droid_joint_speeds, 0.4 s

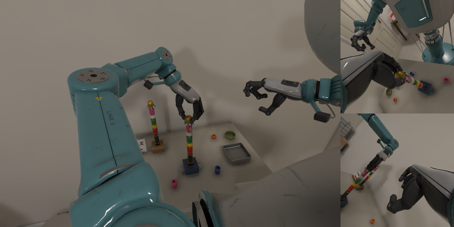R joints 70 57 -61 133 38 -39 44, 488 -76 332, 44 44 -79, 56 56 62, 30, tips 16 16 107, 16 78 108, 6 43 74. L joints 111 27 -105 64 141 -85 -89, 524 132 281, -1 1 -100, 53 85 1, 17, tips 15 -30 124, 24 -62 125, 7 -63 125. Torso joints 279. Base. Camera 23 213 635, 84 -3 -55, -9 -99 -9

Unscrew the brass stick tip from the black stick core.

[-0.01, 0.00, 0.01, 0.00, 0.01, 0.00, -0.01, 0.68, 0.000, 0.000, 0.000, 0.000, 0.000, 0.000, 0.000, 0.000, 0.000, 0.51, 0.54, -0.51, 1.19, -0.59, 1.53, 2.25, 0.98, 0.002, -0.008, -0.004, -0.001, 0.003, -0.001, -0.001, 0.002, -0.001, 0.000, 0.000, 0.000, 0.000]
